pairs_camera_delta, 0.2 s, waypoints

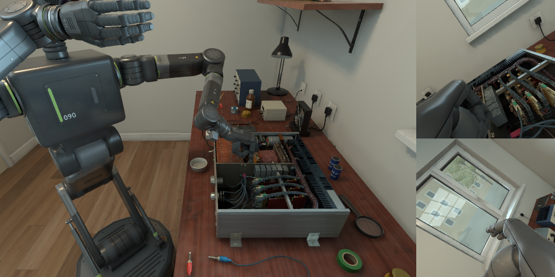R -138 -253 436, 88 -33 34, 47 49 -74, 96, tips 15 -12 123, 21 106 124, 4 106 125, -13 107 122, -28 104 102. L 153 76 831, 31 85 42, -95 26 17, 0, tips 21 -44 81, 17 -49 125, 6 -44 75, -10 -40 66, -22 -39 59. Camera 684, -1 -84 -54

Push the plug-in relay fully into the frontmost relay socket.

R: position x=+0 y=+0 z=+0 | L: position x=-26 y=-37 z=-14 rotation rx=-0.6 ry=+0.6 rz=-1.1 thumb thumb_x=+1 thumb_y=-1 thumb_z=+0 index index_x=+0 index_y=+1 index_z=+0 middle middle_x=+0 middle_y=+0 middle_z=+0 ring ring_x=+0 ring_y=+0 ring_z=+0 little little_x=+0 little_y=+0 little_z=+0
